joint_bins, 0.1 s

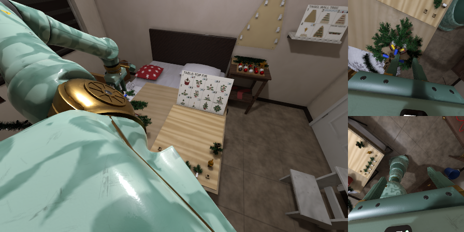R joints 126 54 -94 116 -106 128 -161, 337 -235 650, 0 0 -100, 0 -100 0, 110. L joints 46 121 -83 98 128 -65 -56, 134 665 401, 0 1 -100, -71 -70 -1, 34. Torso joints 564. Base. Head 56 49. Camera 59 65 819, 37 55 -75, 83 -56 0

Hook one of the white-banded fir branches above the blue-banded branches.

128 128 128 128 128 128 128 255 118 127 129 145 112 144 162 65 128 128 128 128 128 128
